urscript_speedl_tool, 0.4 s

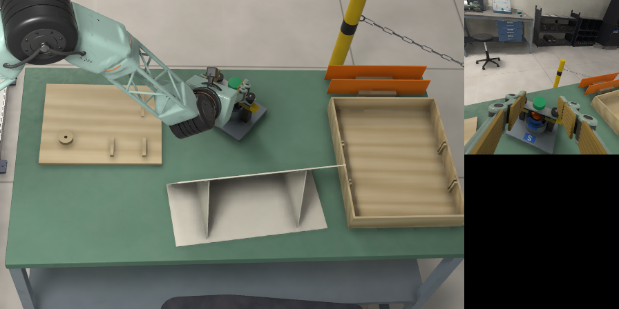R 149 1505 1224, 31 56 77, 93 -1 -37, 70. Base. Camera 1740, 9 83 55, 99 -10 0

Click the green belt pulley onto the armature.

speedl(in_tool([0.003, 0.001, -0.023, 0.00, 0.00, 0.00]), a=5)
rq_move(154)
set_base([0.000, 0.000, 0.000])
